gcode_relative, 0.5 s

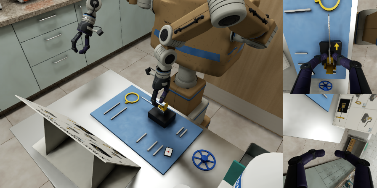R 436 -348 218, 65 14 -75, 70 28 66, 22, tips 0 -20 130, 0 19 131. L 335 66 101, 7 0 -100, -100 1 -7, 12, tips 0 15 146, 0 -14 147. Base. Camera 864 452 768, -53 -49 -69, -68 74 0

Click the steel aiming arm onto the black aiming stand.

T1 G91 G1 X0.0 Y0.0 Z0.0 A0.0 B0.0 C0.0 S22.5
T2 G91 G1 X-0.3 Y-0.4 Z-2.1 A0.0 B0.0 C0.0 S3.3
T2 M100 (thumb) 0.0 -3.4 0.0
T2 M100 (index) 0.0 4.8 0.5
